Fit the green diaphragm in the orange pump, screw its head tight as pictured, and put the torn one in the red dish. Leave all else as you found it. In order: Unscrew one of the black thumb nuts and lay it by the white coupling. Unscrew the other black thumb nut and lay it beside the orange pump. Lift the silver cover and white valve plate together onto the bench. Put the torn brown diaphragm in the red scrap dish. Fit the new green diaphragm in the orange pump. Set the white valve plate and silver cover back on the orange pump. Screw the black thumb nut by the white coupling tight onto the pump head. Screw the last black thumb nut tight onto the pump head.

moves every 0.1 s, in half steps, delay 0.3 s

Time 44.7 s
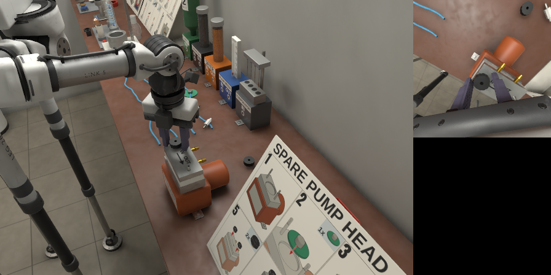C541 R475633395500600500592500460037e397560352

R500500500501386498492e502534492
R500500500503382499500
R500500500503380499500e501528494
R500500500501380498500
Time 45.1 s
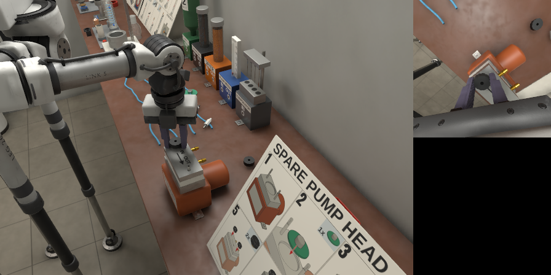C541 R475633395500600500599500514029e397566350

R500500500501380498500
R500500500501380498500e503530495
R500500500501382498500
R500500500503382499500e500526496
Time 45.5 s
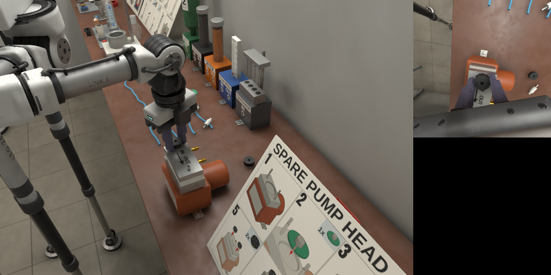C541 R475633396500600500551500586029e398573349

R501500498503380499500
R501500498503380499500e499522497
R501500498501380498500
R501500498501380498500e501522498
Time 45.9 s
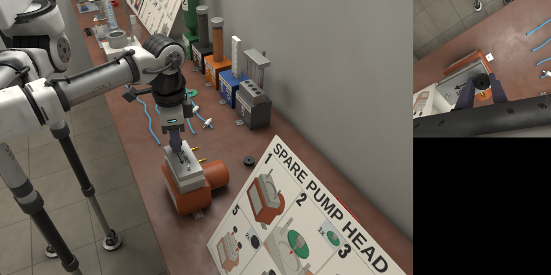C541 R475633396500600500465500594029e399579348

R501500498500382500500
R501500498500382500500e501516498
R502500496501380498500
R502500496501380498500e501518498
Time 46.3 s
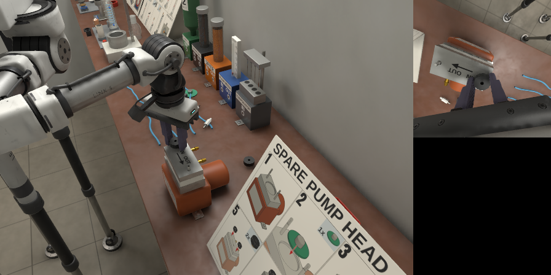C541 R475633396500600500405500530029e399583348

R502500496501380498500
R502500496501382498500e504512497
R502500496501384498500e502508501
R501502498501392498500e491476500
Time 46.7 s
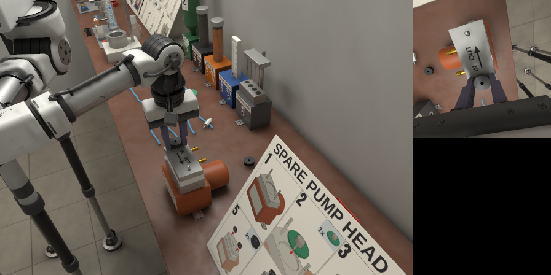C541 R475633396500600500417500445028e400587348

R503502499501408498510
R503502499501438498500e496494500
R503502499501464498500
R501500498501484498500
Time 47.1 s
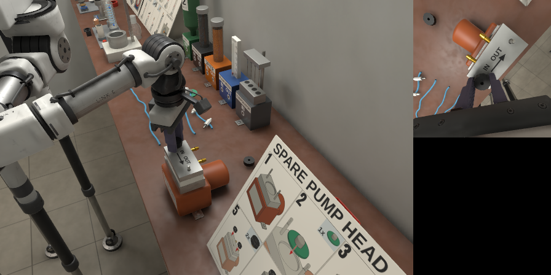C541 R475633396500600500485500401028e400585348

hold
hold
hold
hold
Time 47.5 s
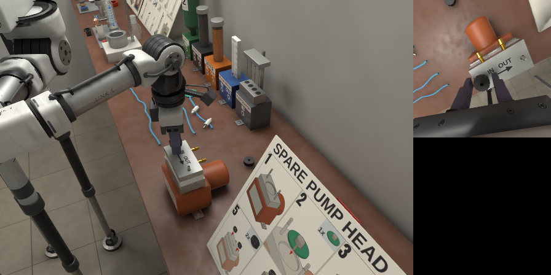C541 R475633395500600500509500400038e399586348

hold
R500500500500538500500
R500500500499578502500e502488501
R500500500499602502500e497476501
R500500500500612500500
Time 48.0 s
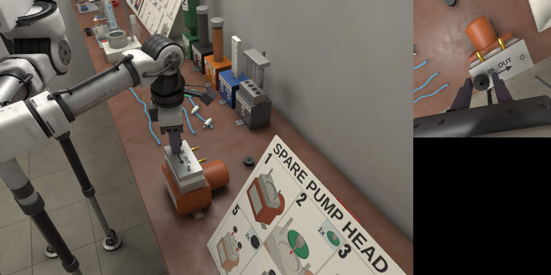C541 R475633395501600500498500400038e399585348

R500500500500618500500e498478504
R500500500499620502500
R500498500499620502500e498472504
R500500500500618500500
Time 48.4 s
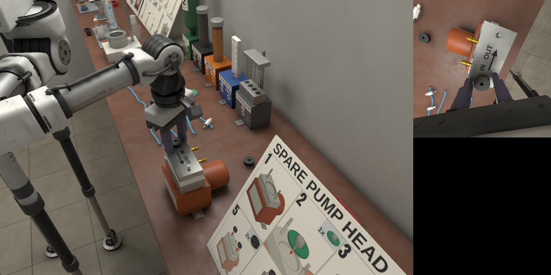C541 R475633395500600500426500433038e398581348

R500500500500618500500e497472505
R500500500499620502500
R500500500499620502500e499466506
R500500500499620502500
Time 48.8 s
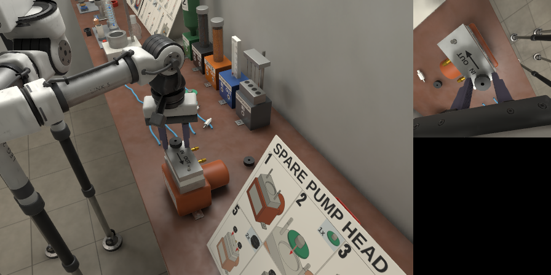C541 R475633395500600500401500516038e398575349

R500498500499620502500e496466507
R500500500500618500500
R500500500500618500500e497468510
R500500500499620502500
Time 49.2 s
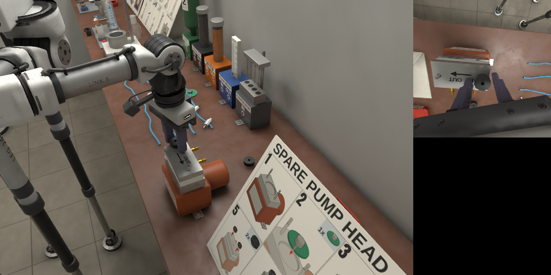C541 R475632395500600500451500587038e397568350

R500500500499620502500e498486504
R500500500500618500500e497500501
R500500500500618500500
R500500500499620502500e501506498
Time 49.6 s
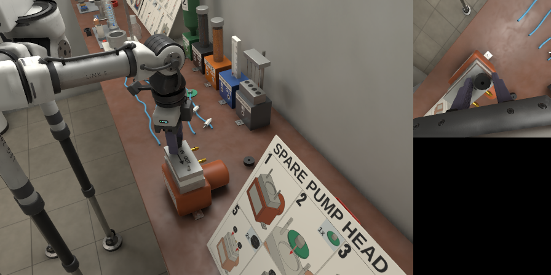C541 R475633395500600500538500593038e397563352

R499500502499620502500
R500500500499618502500
R500500500499606502500e501504498
R500500500498592499484
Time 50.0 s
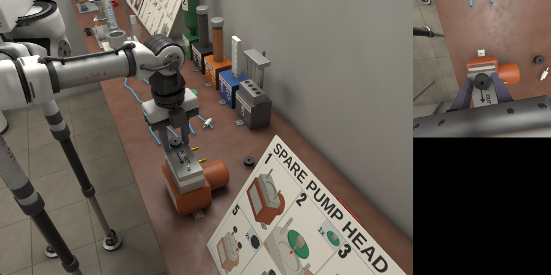C541 R475633396500600500596500528038e397563352

R500500500498564499500
R500500500500530500500
R500500500502478501500
R500500500500430500500
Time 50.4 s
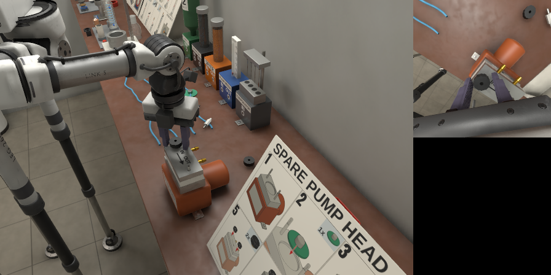C541 R475632395500600500593500462038e397561352

R501500498501400498500e502530492
R500500500501386498500
R500500500501382498492
R500500500501380498500e504534493
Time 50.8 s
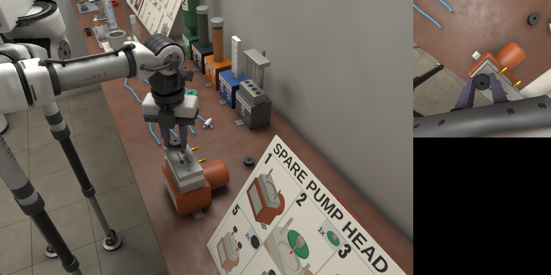C541 R475632396500600500600500503029e397566351

R500500500501380498500
R500500500503382499500e503530495
R500500500503382499500
R500500500503380499500e500526496
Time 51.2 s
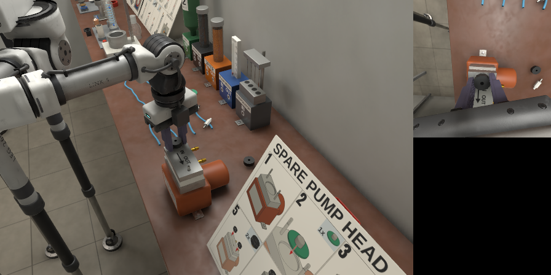C541 R475632396500600499560501580028e398573349

R501500498503380499500
R501500498503380499500e504528497
R501500498503380499500
R501500498503382499500e501522498
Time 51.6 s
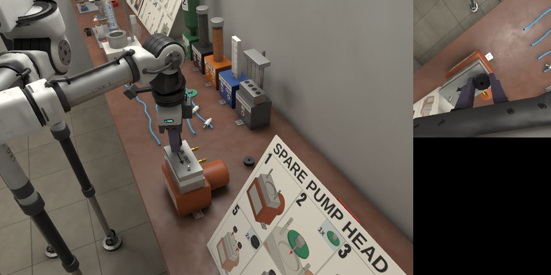C541 R475632396500600499475501597028e399579348

R501500498502382501500
R501500498500380500500e505520498
R501500498501380498500
R501500498501380498500e500518500
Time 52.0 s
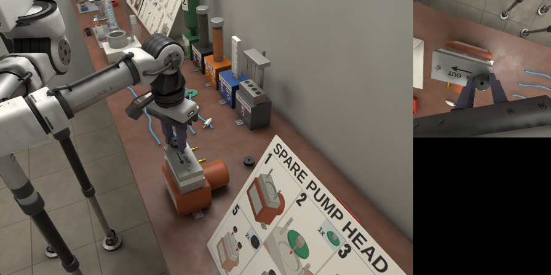C541 R475632396500600500409500541028e399584348

R501500498501380498500e502510501
R502500496501382498500e495480502
R502500496501382498500e495478502
R502500496501382498500
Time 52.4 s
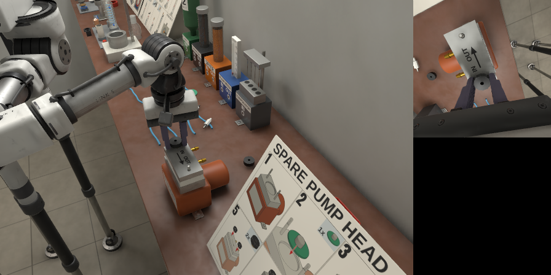C541 R475632396500600500411500454028e400588348

R501502498501392498500e500516500
R503502499503408499510
R503502499503438499500
R503502499501472498500
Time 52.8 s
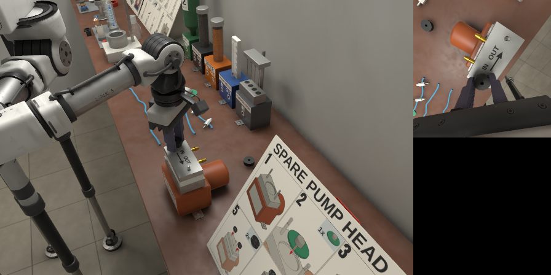C541 R475632396500600499477499403028e400587348

R501502498501522498500e496494500
R500500500500568500500
R500500500500600500500e497484501
R499502502500614500500e495478502
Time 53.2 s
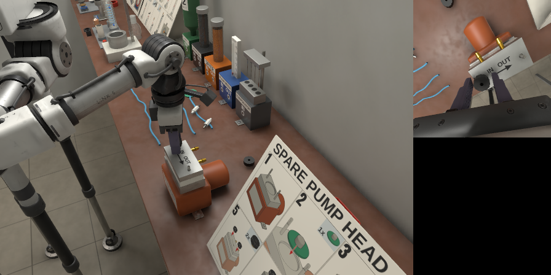C541 R475633395500600500497500400038e400588348

R500498500500618500500
R500496500499618502500
R500498500499620502500e496474500
R500500500500620500500
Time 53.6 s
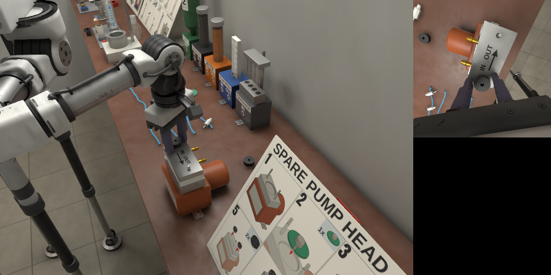C541 R475632395500600500426500433038e399584348

R500500500500618500500e496476503
R500502500500618500500
R500500500499620502500e498472504
R500500500499620502500
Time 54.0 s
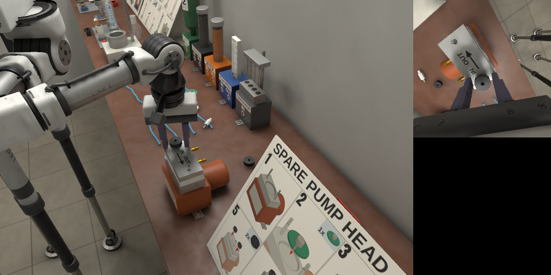C541 R475632395500600500401500516038e398579348

R500500500499620502500e497468505
R500500500500620500500
R500500500500620500500e496470507
R500500500500618500500
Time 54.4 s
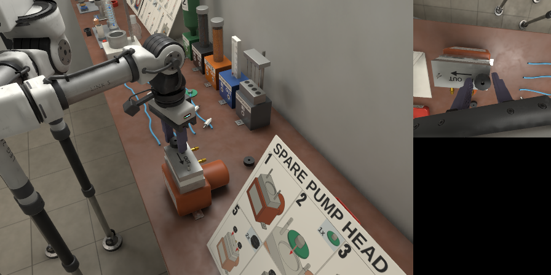C541 R475632395500600500451500587038e398573349

R500500500499618502500e498466508
R500500500499620502500
R500500500500620500500e498462512
R500500500500620500500e496490503
